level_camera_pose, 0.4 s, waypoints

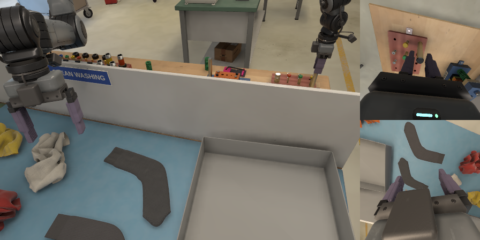R -300 341 376, 4 97 -24, -99 0 -16, 94. L 539 586 929, 0 100 0, -34 0 -94, 30. Base. Camera 727, -6 66 75, 100 9 0
R425585344504597476401500484094 L635647482500600500466500406030 B500500500

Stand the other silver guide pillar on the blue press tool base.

L635663482501600500466501406030
